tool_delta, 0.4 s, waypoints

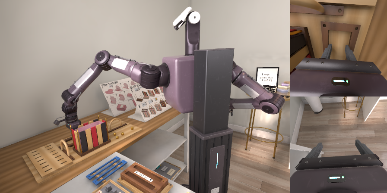R 608 547 1293, 40 73 55, 81 0 -59, 110. L -462 520 946, 0 100 0, -70 0 72, 44. Base. Camera 542, -2 27 96, 100 6 0

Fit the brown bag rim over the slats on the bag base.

R500500500500500500500 L499499458500500500503 B500500500
